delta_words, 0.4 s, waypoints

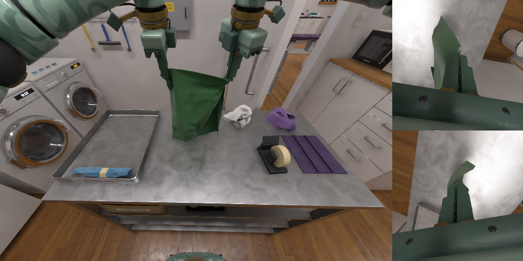R 109 159 409, -1 98 21, 53 18 -83, 2. L -96 159 413, 0 98 20, 0 -20 98, 2. Base. Head 0 45. Camera 476, 0 71 71, 100 0 0

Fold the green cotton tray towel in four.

R right 0 close 2 L right 0 tipaway 0 close 2 B500500500 E500500
